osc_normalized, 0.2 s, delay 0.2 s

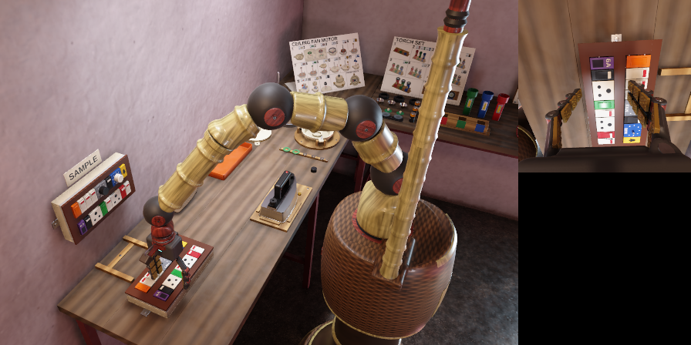R 572 371 65, 1 0 -100, 100 0 1, 95. Base. Camera -47 1026 1122, 35 -72 -61, -90 -44 0

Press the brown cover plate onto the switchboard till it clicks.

[-0.004, 0.002, 0.037, 0.000, -0.006, 0.000, -0.44, 0.000, 0.000, 0.000]
